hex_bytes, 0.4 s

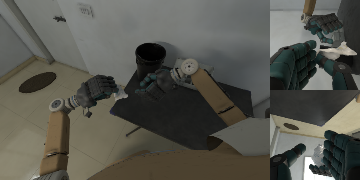R 51 549 403, -77 64 1, -1 0 -100, 50, tips 0 -40 180, 43 36 184, 14 36 184, -14 36 184, -43 36 184. L -122 489 378, 91 -11 41, 12 99 2, 0, tips 0 11 179, 43 -7 184, 14 -7 184, -14 -6 183, -43 -6 183. Camera 1488, 0 81 59, 100 0 0

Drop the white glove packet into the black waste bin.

72B8418C66B577A6D4AD58008008008008008008008008008008008008008008007FC8017FD800800800FFF800800800800800800800800800800800800800800800
